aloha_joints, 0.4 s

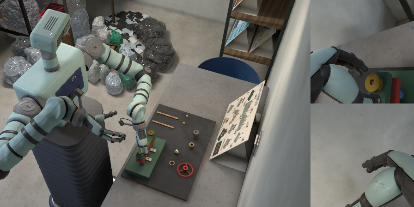R joints 82 88 -35 123 -136 82 -64, 464 -220 662, 65 71 -28, 71 -69 -9, 81, tips 13 -10 103, 18 89 104, 3 90 105. L joints 46 32 -54 111 62 -85 58, 420 12 176, 0 0 -100, -75 66 0, 42, tips 13 -12 105, 20 -66 106, 5 -67 105. Torso joints 409. Base. Camera 892 -830 1608, -29 60 -75, 90 44 1
[0.802, 0.566, -0.951, 1.933, 1.086, -1.476, 1.007, 0.52, 0.013, -0.012, 0.105, 0.020, -0.066, 0.106, 0.005, -0.067, 0.105, 1.437, 1.536, -0.615, 2.143, -2.378, 1.424, -1.120, 1.00, 0.013, -0.010, 0.103, 0.018, 0.089, 0.104, 0.003, 0.090, 0.105, 0.409, 0.000, 0.000, 0.000]

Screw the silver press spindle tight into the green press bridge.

[0.783, 0.688, -0.861, 1.934, 1.110, -1.518, 1.128, 0.52, 0.014, -0.012, 0.105, 0.020, -0.067, 0.105, 0.005, -0.067, 0.105, 1.437, 1.536, -0.616, 2.143, -2.378, 1.425, -1.120, 1.00, 0.013, -0.010, 0.103, 0.018, 0.089, 0.104, 0.003, 0.090, 0.105, 0.409, 0.000, 0.000, 0.000]
